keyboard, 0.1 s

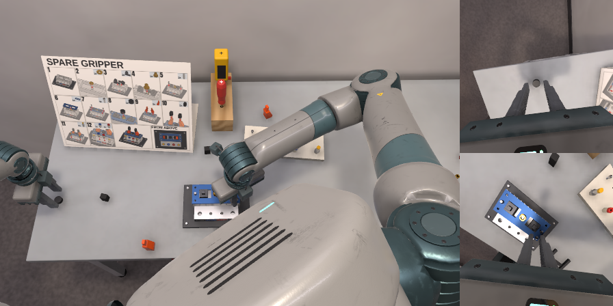R 31 976 337, 2 100 1, 86 -2 52, 17. L -508 1017 357, 0 100 0, -2 0 100, 39. Base. Camera 1053, 1 90 44, 100 -1 0

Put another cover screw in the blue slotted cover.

R> r6 w3 e1
